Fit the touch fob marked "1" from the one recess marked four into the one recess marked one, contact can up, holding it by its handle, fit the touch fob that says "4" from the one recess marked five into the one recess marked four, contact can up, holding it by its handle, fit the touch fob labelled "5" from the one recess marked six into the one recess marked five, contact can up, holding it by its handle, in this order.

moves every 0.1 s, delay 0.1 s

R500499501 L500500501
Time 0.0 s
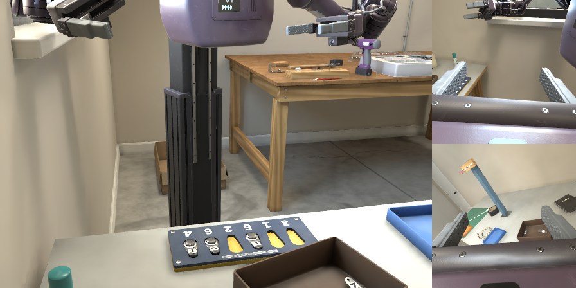C520 R470503396583507445447543426110e393445485 L548514485410507456457508590110e608518593

B502503500
L500499502 B506512500
B511524500
B516535500
B521544500
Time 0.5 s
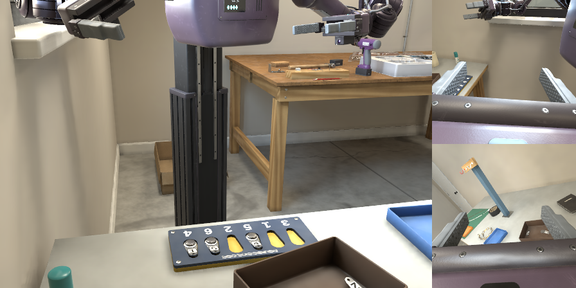C520 R479503397583507445448543426110e403444486 L557514486410507456457508590110e618518595

B524551500
B526556500
B526556500
B526554500
B524550500
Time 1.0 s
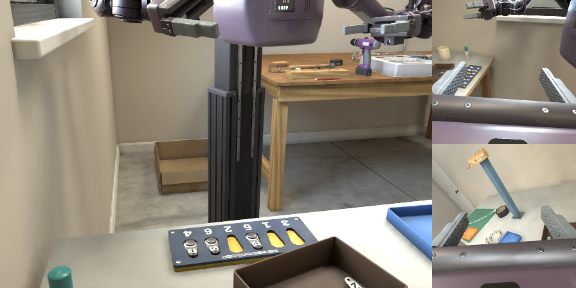C520 R513503402583507445447543426110e435445491 L591514491410507456457508590110e650518600

B521544500
B516536500
B511525500
B506513500
hold
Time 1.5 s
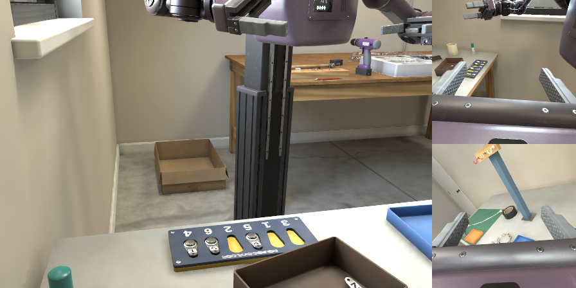C520 R533502405583507445447542426110e454444494 L610514494410507456457508590110e669518603

hold
hold
hold
hold
hold
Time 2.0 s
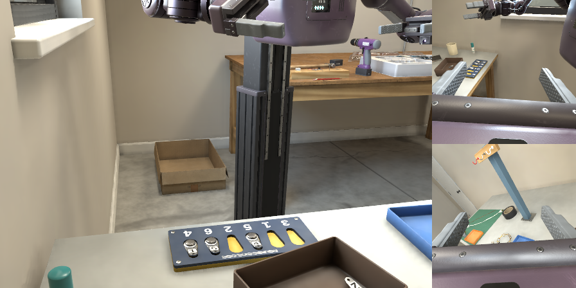C520 R531503404583507445447543426110e454445493 L609514493410507456457508590110e669518602

hold
hold
hold
R498499500503500499500
R497500499508501498500
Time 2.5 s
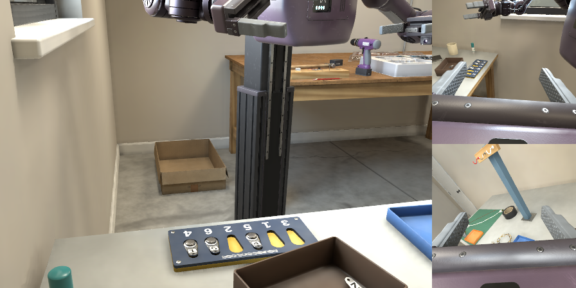C520 R531503404583508445448545427110e454444494 L609514494410507456457508590110e669518602

R495501497516502497500
R492502495523503496500
R488504493529505495500
R485506492534507494500
R484508491536510494500
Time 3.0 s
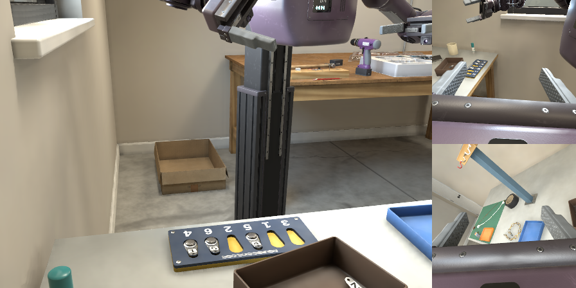C520 R526505400580526447449576460110e456440498 L609514494410507456457508590110e669518602

R484510490536512494500
R484513490535513495500
R484514490534515495500
R484516490534518495500
R483517490533519496500
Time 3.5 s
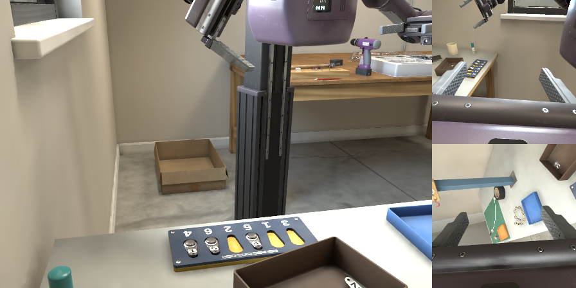C520 R517513394571553453457585530110e458438496 L609514494410507456457508590110e669518602

R483518490532520497500
R484520490531522498500
R485522490530524498500
R485523490528526499486
R484524491527527500500e508503474
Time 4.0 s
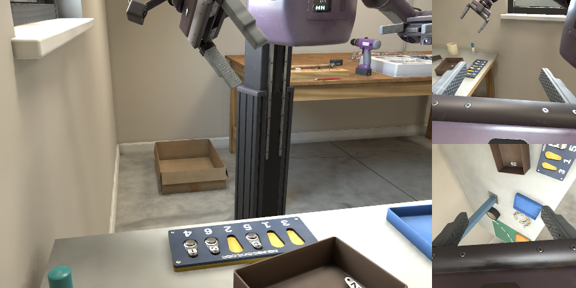C520 R508525388555575463487551585110e459440485 L609514493410507456457508590110e669518602

R484525491526528501471
R486527491524529502500
R487528491523530503460
R486529492521531504472
R487530493520532505472
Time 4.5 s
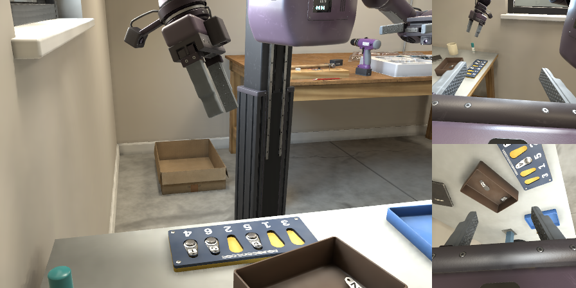C520 R500540382535591477538509592067e464446470 L609514493410507456457508590110e669518602

R488531493518533506500e517515466
R488533493517533507485e522514466
R490534494515534508500e525516466
R491535495514535509486e529518466
R491534496511534510500e533517467
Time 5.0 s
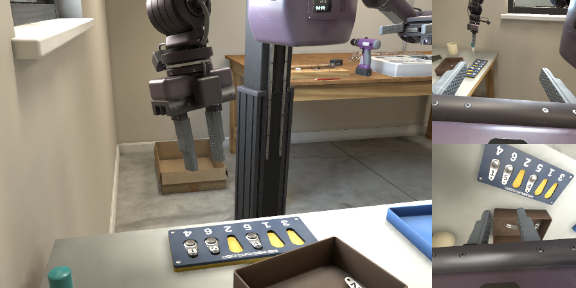C520 R494559377511599493586494550024e476455451 L609514493410507456457508590110e669518603

R493535497509531510500
R495533498505520506500
R496529500502508503500
R496520501
R498512501
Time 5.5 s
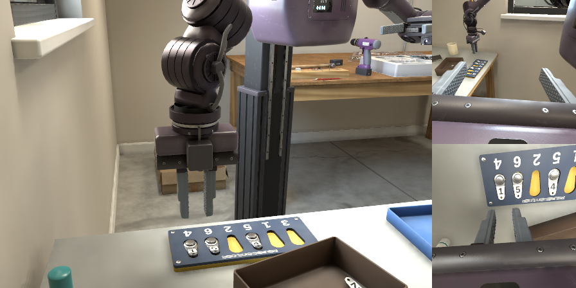C520 R491576376500600500598500521024e486464441 L609514493410507456457508590110e669518603

hold
R500500502
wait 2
R500499501
hold
R500503501
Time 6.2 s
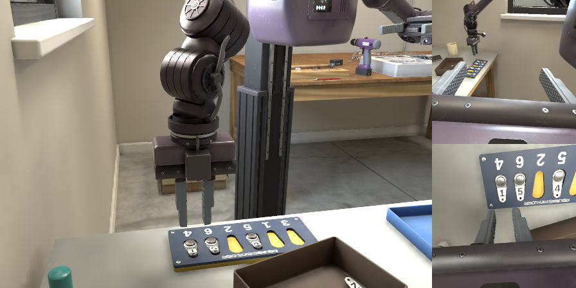C520 R491577375500600500598500521024e487465441 L609514493410507456457508590110e669518603

R500511500
R500516499
R500517498e516506492
R500515499e528496490
R500506502e525493492
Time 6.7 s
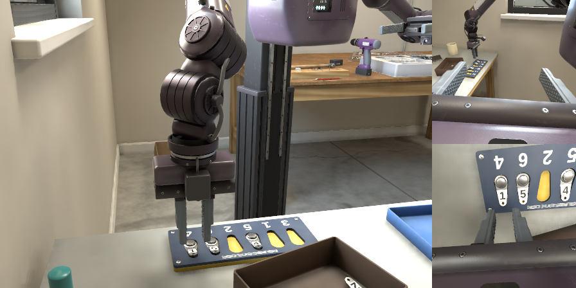C520 R491586374500600500598500521024e494467438 L609514493410507456457508590110e669518603

Re510497497
R500498502
R499499501
hold
hold
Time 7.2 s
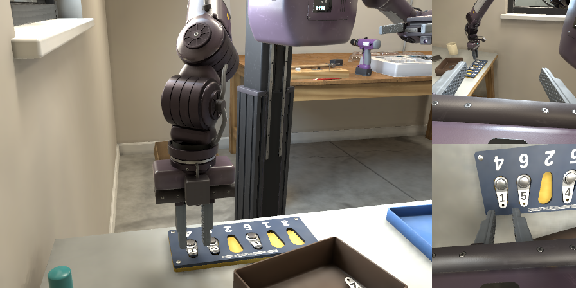C520 R490586374500600500598500521024e496466437 L609514493410507456457508590110e669518603

hold
hold
R500498502
R500497503
hold
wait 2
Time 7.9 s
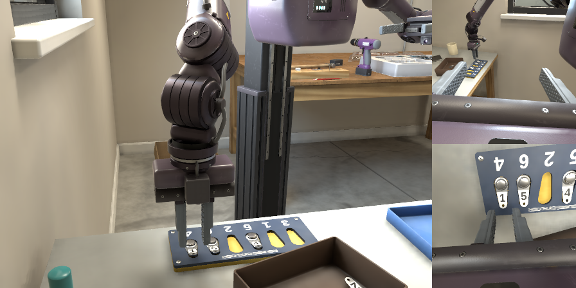C520 R491586375500600500598500521024e496466437 L609514493410507456457508590110e669518603

hold
R500498501e502501500 L501503502e501504498
Re502502501 L500507502e501508498
R501498502e501504502 L500511502e501512498
Re500505503 L500514502e501515498
Re500506503 L501516502e500518498
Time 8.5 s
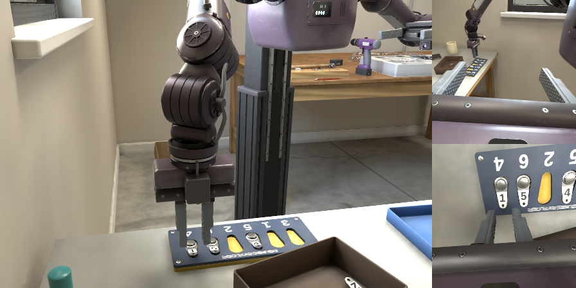C520 R491586375500600500598500521024e495467439 L609519493410507456457508590110e669522603

Re500506503 L501517502e500519498
Re500507503 L500517502e501518498
Re501507503 L500515502e501517498
R500499501e501506502 L500512501e501514498
Re502505501 L500508501e501510498
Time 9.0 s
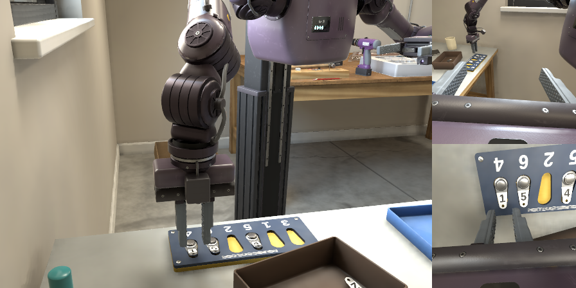C520 R491585375500600500598500521024e495469441 L609528493410507456457508590110e669532603

L500505502e501505499
hold
hold
R500501502
R500510500
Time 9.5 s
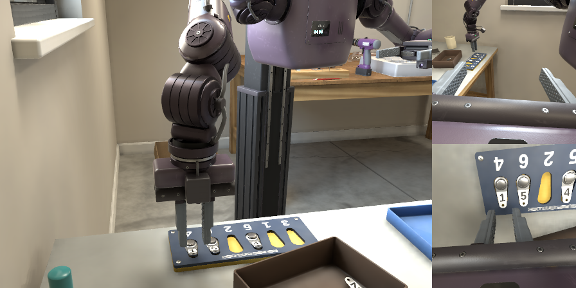C520 R491586375500600500598500521024e495470441 L609529494410507456457508590110e669533603

R499518499
R499515499
R500508500500500499500 L500499501
R500503501
R500501502
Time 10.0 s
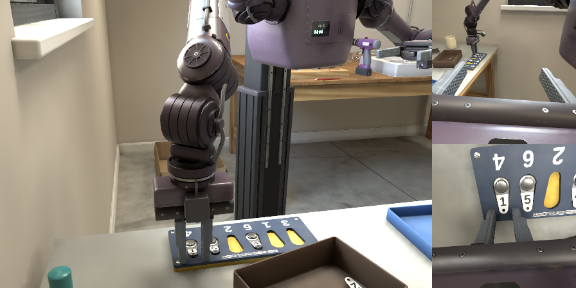C520 R490592374500600500598499521024e495475439 L609529493410507456457508590110e669533603

hold
hold
R500501502500500500485
hold
hold
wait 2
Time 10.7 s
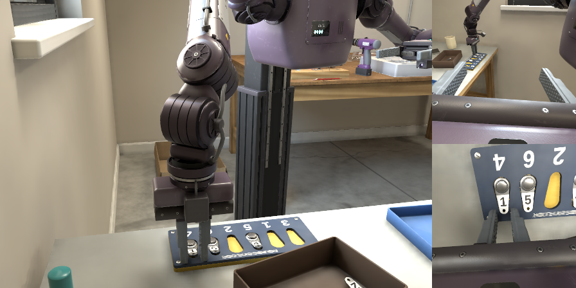C520 R490592374500600500598500521012e495475439 L609529494410507456457508590110e669533602

hold
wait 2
R501495502
R501490502500499500500
R501489502500494500500
R501491502500488500500
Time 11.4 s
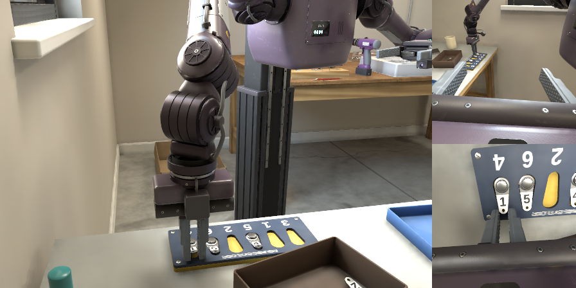C520 R491590374500600500597500523012e495473440 L609529493410507456457508590110e669533603

R503491503500477500500
R506491505500468500500
R508491507500463500500
R510491508500461500500e504490503
R512492509500460500500e497493504
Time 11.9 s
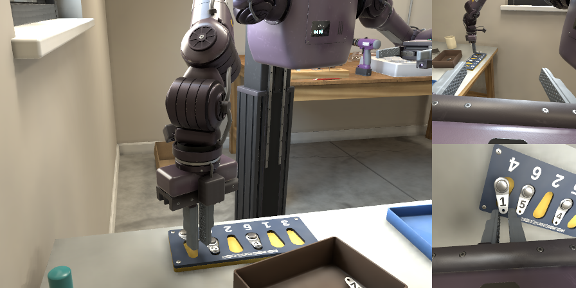C520 R493586376500600500572500570012e498467441 L609529493410507456457508590110e669533603

R514494510500460500500e498493504
R515495511500460500500e499493504
R517496512500460500500e496495504
R518498513500460500500e497496503
R518498514500460500500e500496502
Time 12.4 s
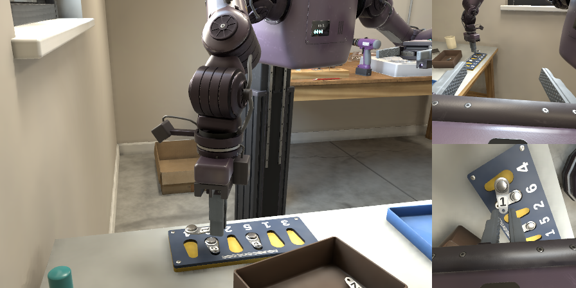C520 R502584382500600500504500600012e496464444 L609529493410507456457508590110e669533603

R518499514500460500500e498498502
R518500513500460499500e498499501
R518502513500460500500e499500500
R518502513500460500500e500501500
R517503513500460500500e503500499
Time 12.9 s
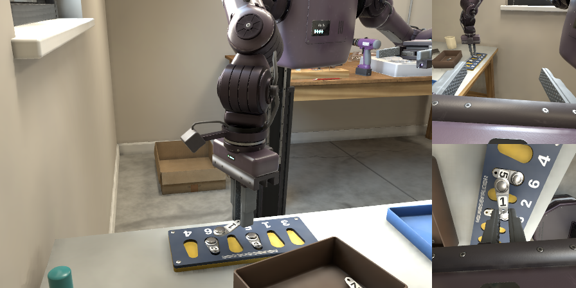C520 R512584388500600500434500575012e495463445 L609529493410507456457508590110e669533603

R516503512500460500500e503500499
R515504511500460500500e502502498
R513505510500461499500e502503498
R511504508500463499500e502503498
R508504507500467500500e500505497
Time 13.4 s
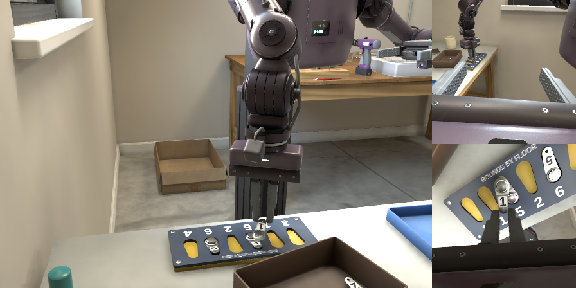C520 R520587394500600500400500509012e495463444 L609529493410507456457508590110e669533603

R505503505499476500500e501504497
R502502503500485500500e503501498
R501500502500493500500
hold
hold
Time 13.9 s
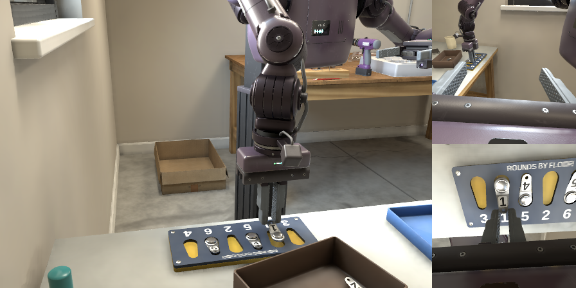C520 R522588396500600500403500477012e496464443 L609529493410507456457508590110e669532603

hold
hold
hold
R499500500
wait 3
R500502502500499500500
R500505502
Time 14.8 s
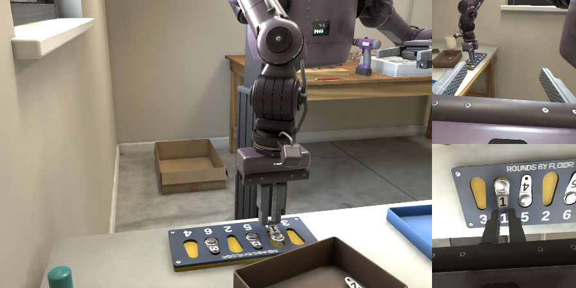C520 R522589395500600500403500477012e496464443 L609529493410507456457508590110e669532603

R500506501
R500506500
R500505501
R500503501
hold
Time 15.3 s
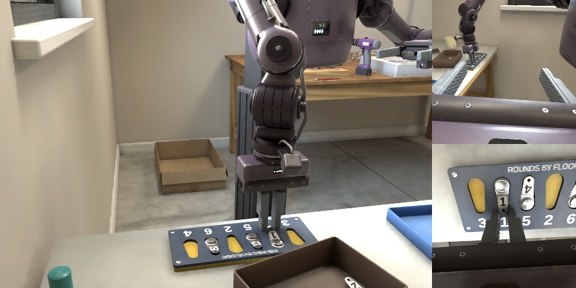C520 R522592395500600501403500476012e496466442 L609529493410507456457508590110e669532603

hold
hold
R499500501499500500512
hold
hold
hold
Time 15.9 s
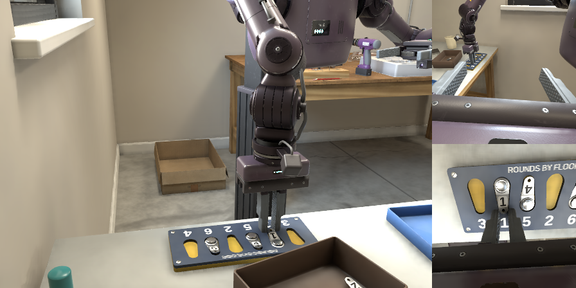C520 R521592395500600500403500476015e496466442 L609529494410507456457508590110e669532603

hold
hold
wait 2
R501496502
R501491502
R500488500496500499500
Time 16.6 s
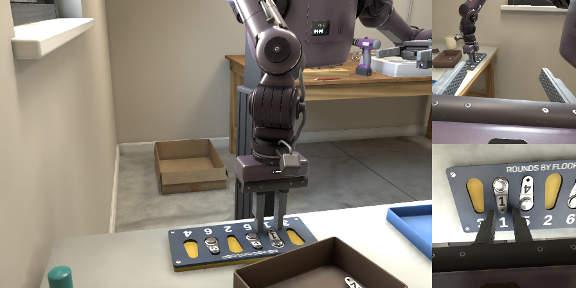C520 R521591395500600500403500476024e496465443 L609529493410507456457508590110e669532603

R499487498492500498500
R496485492485501496500
R494483485478501495500
R491488480474501495500
R491496476473501494500
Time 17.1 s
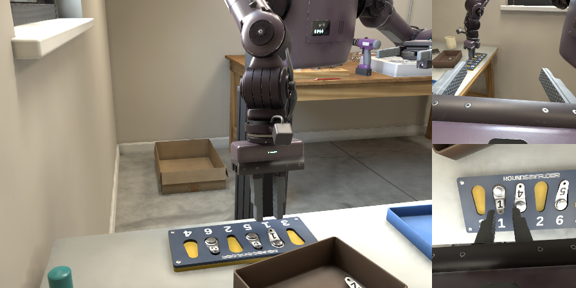C520 R520584390506596473403500477024e482462451 L609529494410507456457508590110e669532603

R492503477475501494500e478516507
R493507482477501495500e484519502
R495507489483501496500
R497504496490500497500
R498501499495500499500
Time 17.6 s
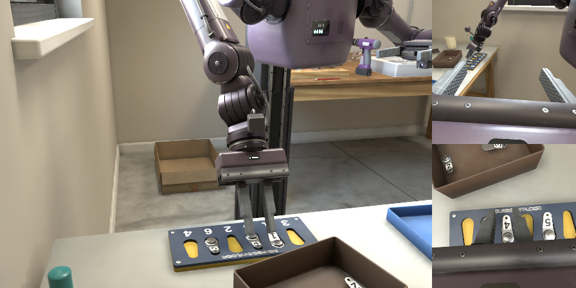C520 R516586380514577438402501479024e473470453 L609529493410507456457508590110e669533602

hold
hold
R500505501
R500509501
R500509501499500500500
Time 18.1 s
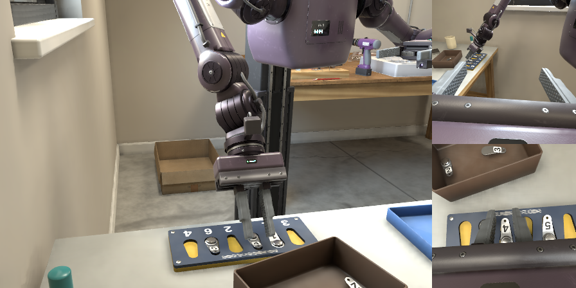C520 R516588380514576436402500479024e472473453 L609529494410507456457508590110e669533602

R500506501
R500503502
R500501502
hold
hold
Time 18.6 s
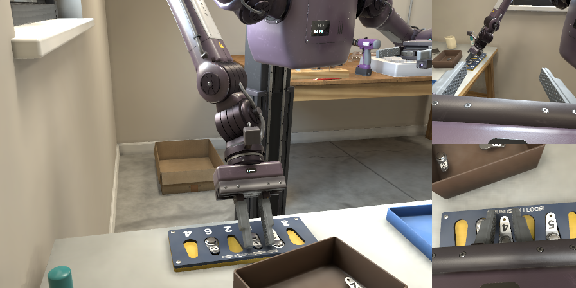C520 R516591380514575435402500479024e472475452 L609529494410507456457508590110e669533602

R500500501501500500486
hold
hold
hold
hold
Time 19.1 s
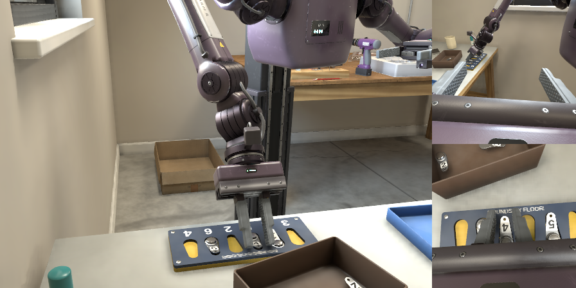C520 R516591380514576436402500479013e472475452 L609529494410507456457508590110e669533602

hold
hold
hold
R500494501
R498488501
R492481499
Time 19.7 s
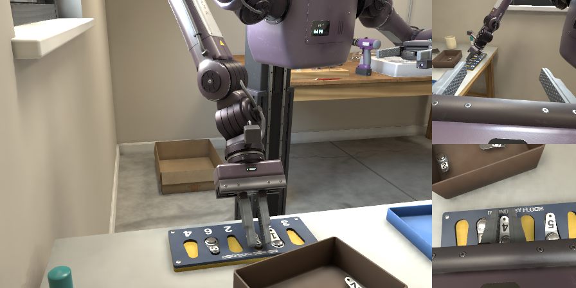C520 R516588380514576436402500479012e472472453 L609529493410507456457508590110e669533602

R482479498
R469484495
R458493492e500490506
R456503491e498499502
R461508492e495508500
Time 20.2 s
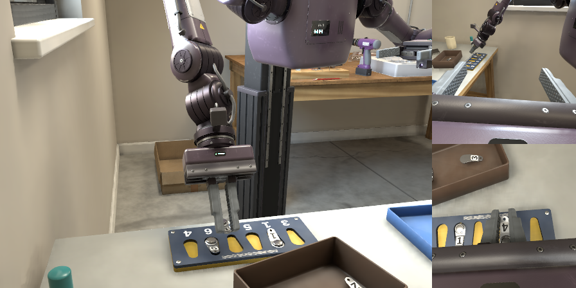C520 R499583376514576436402500479012e472465457 L609529494410507456457508590110e669533603

R472510496e495511499
R484508499499501500500
R493504501
hold
hold
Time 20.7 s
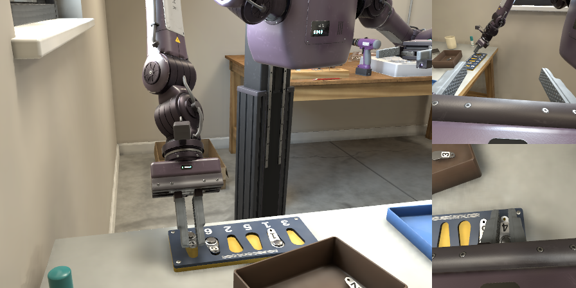C520 R490587375514575436402500479012e470469457 L609529493410507456457508590110e669533602

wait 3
R501498501
hold
R501498500
hold
hold
R500499502
R500500502
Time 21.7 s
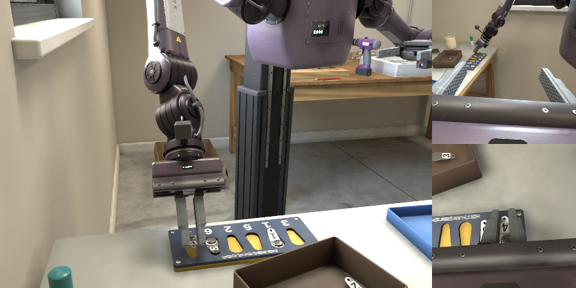C520 R490587374514575436402500480012e470469457 L609529493410507456457508590110e669533602

R500503502
R500505501
R500506501
R500505502
R500503502
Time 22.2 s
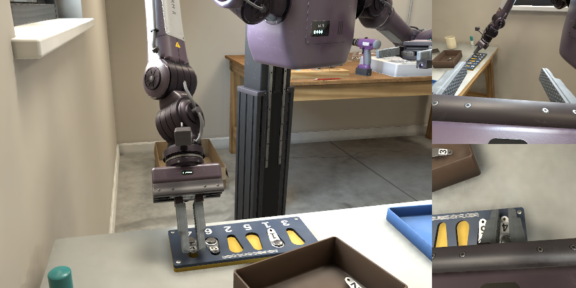C520 R490590375514575436402500480012e469472456 L609529493410507456457508590110e669533602

R500501501
R500500501
hold
hold
R500499501500500500512
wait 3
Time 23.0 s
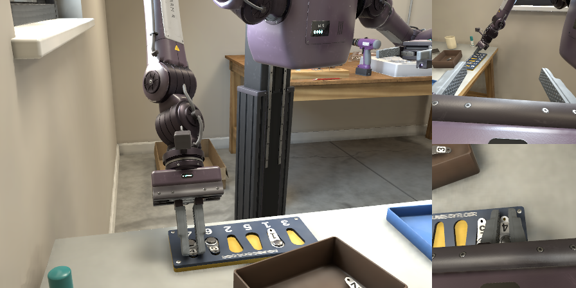C520 R490591374514575436402500479012e469473456 L609529493410507456457508590110e669533602

hold
R500499501
hold
hold
R500494502
R501489502
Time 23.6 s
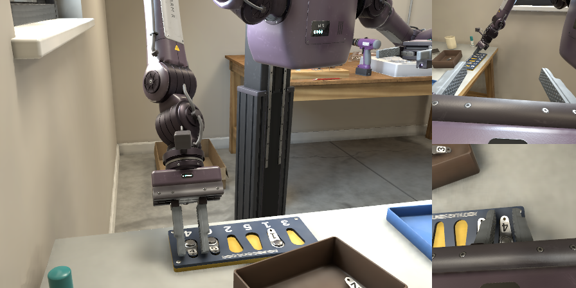C520 R490590375514575436402500480024e469472456 L609529493410507456457508590110e669533602

R504485502
R508484503
R515489504
R521497505500499500500
R517503505
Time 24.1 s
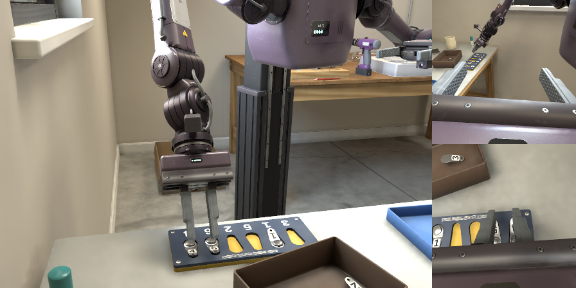C520 R497585376514575436402500479024e471467457 L609529494410507456457508590110e669533602

R509505503
R503503502
hold
hold
R501504501e501504496
